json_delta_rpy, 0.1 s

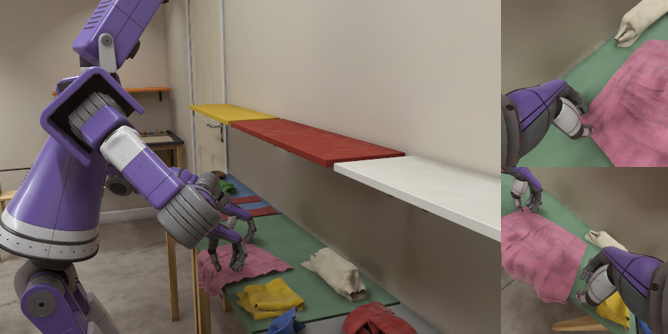R 334 -108 67, 0 1 -100, 99 11 0, 24, tips 15 27 124, 21 66 125, 4 66 126, -13 67 122. L 468 179 16, 2 0 -100, -99 10 -2, 26, tips 15 -26 125, 21 -67 125, 4 -67 125, -13 -68 121. Base. Camera 17 -1287 605, 31 93 -22, 95 -32 -2

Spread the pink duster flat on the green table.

{"right": {"position": {"x": 12.2, "y": 3.6, "z": 4.2}, "rotation": {"roll": 0.0, "pitch": 0.0, "yaw": 1.3}}, "left": {"grip": 0.26}}
